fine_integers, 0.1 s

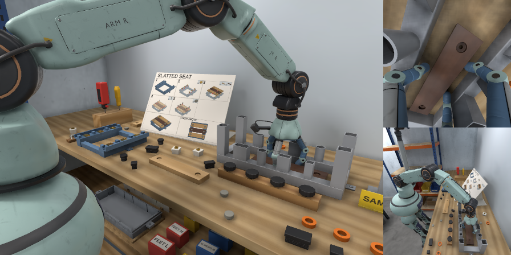R 592 -264 18, 4 0 -100, 100 -1 4, 79, tips 0 -47 146, 42 23 147, -42 24 146. Base. Camera -114 -464 354, 74 60 -30, 62 -78 -2
59212,-26430,1758,22178,21892,466,7890,0,-4706,14631,4163,2269,14668,-4155,2377,14649,0,0,0

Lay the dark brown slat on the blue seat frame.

59219,-26436,1659,22185,21872,458,7675,0,-4424,14633,3812,2218,14668,-3903,2229,14646,2,4,1
